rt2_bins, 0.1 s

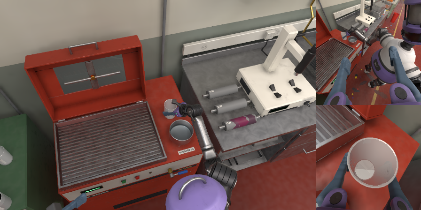R 444 -649 63, 75 -15 -65, -19 -98 0, 81. L 356 78 592, -37 -80 -47, -90 18 40, 100. Camera 144 120 1314, 25 -50 -83, -88 -47 2

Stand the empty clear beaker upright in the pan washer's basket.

0 128 128 128 128 128 128 64 128 128 128 128 128 128 0
